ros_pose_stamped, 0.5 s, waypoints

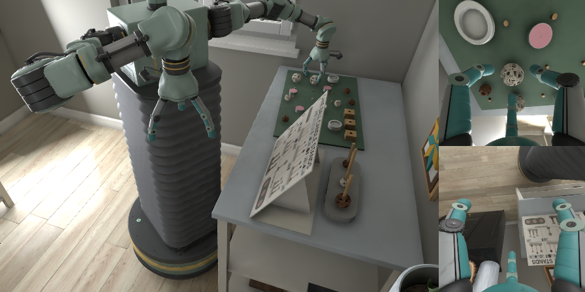R 424 -156 371, 0 0 -100, 0 100 0, 142, tips 0 -82 147, 71 41 147, -71 41 147. L 71 796 59, 0 0 -100, 89 -45 0, 70, tips 0 43 147, 37 -21 147, -37 -21 147. Base. Camera 1017 -458 857, -63 44 -65, 58 82 0
right_pose: {position: {x: 0.4236, y: -0.1563, z: 0.3714}, orientation: {x: 0.000, y: -1.000, z: 0.000, w: 0.001}}
right_gripper: {position: 0.1421}
right_thumb: {thumb_x: 0.0000, thumb_y: -0.0818, thumb_z: 0.1467}
right_index: {index_x: 0.0707, index_y: 0.0408, index_z: 0.1467}
right_middle: {middle_x: -0.0707, middle_y: 0.0408, middle_z: 0.1467}
left_pose: {position: {x: 0.0714, y: 0.7965, z: 0.0591}, orientation: {x: -0.851, y: -0.525, z: 0.002, w: 0.001}}
left_gripper: {position: 0.0699}
left_thumb: {thumb_x: 0.0000, thumb_y: 0.0427, thumb_z: 0.1465}
left_index: {index_x: 0.0375, index_y: -0.0212, index_z: 0.1468}
left_middle: {middle_x: -0.0373, middle_y: -0.0213, middle_z: 0.1467}
base: {forward: 0.0000, left: 0.0000, turn_left: 0.000}

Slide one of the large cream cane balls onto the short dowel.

right_pose: {position: {x: 0.4229, y: -0.1564, z: 0.3720}, orientation: {x: 0.000, y: -1.000, z: 0.000, w: 0.001}}
left_pose: {position: {x: 0.0714, y: 0.7965, z: 0.0371}, orientation: {x: -0.851, y: -0.525, z: 0.001, w: 0.004}}
left_gripper: {position: 0.0520}
left_thumb: {thumb_x: 0.0000, thumb_y: 0.0331, thumb_z: 0.1466}
left_index: {index_x: 0.0284, index_y: -0.0164, index_z: 0.1469}
left_middle: {middle_x: -0.0300, middle_y: -0.0167, middle_z: 0.1467}
base: {forward: 0.0005, left: -0.0006, turn_left: 0.000}
